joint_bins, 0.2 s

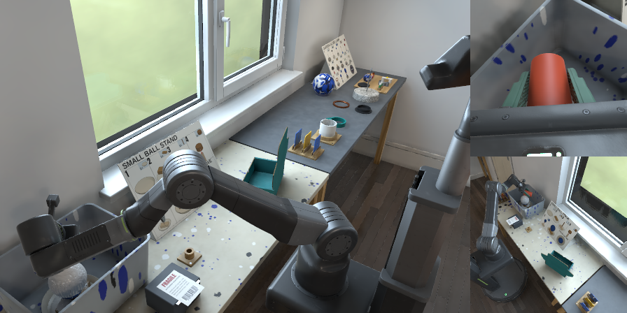R joints -48 65 45 -46 78 108, 679 379 199, 48 -51 -71, -73 -69 0, 52. Torso joints 426. Base. Camera -146 806 976, 46 -72 -52, -84 -55 2

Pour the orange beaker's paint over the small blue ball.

130 127 126 136 127 123 110 128 128 128 128
